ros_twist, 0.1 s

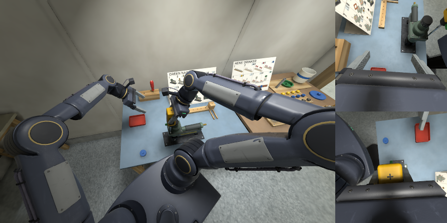R 254 -256 1134, 20 36 -91, 87 -49 -1, 42. L 462 -226 1077, -32 -56 -76, -87 49 0, 110. Base. Head -41 53. Camera 27 -49 1590, 46 -39 -80, -65 -76 0

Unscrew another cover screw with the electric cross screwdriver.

right_twist: {linear: {x: 0.002, y: 0.000, z: 0.003}, angular: {x: 0.00, y: 0.00, z: 0.00}}
right_gripper: {position: 0.032}
left_twist: {linear: {x: 0.000, y: 0.000, z: 0.000}, angular: {x: 0.00, y: 0.00, z: 0.00}}
left_gripper: {position: 0.110}
cmd_vel: {linear: {x: 0.000, y: 0.000}, angular: {z: 0.00}}
head: {pan: 0.00, tilt: 0.00}
